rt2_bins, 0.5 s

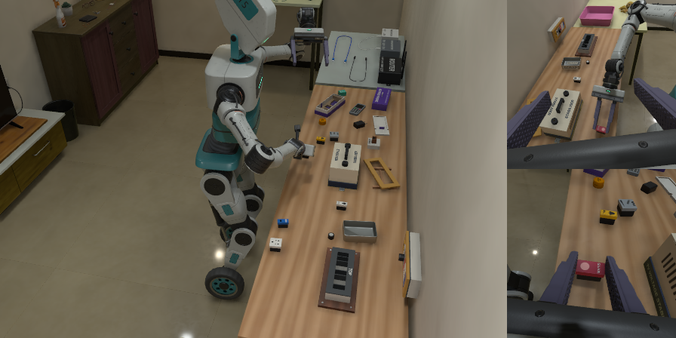R 355 -30 73, 15 81 -57, 98 -18 0, 42. L 355 81 450, 14 -85 -51, -98 -20 6, 128. Base. Camera 420 -1926 1339, -13 80 -59, 99 15 -2

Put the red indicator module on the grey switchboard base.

0 150 65 170 127 128 65 191 128 128 128 128 128 128 0 128 128 128
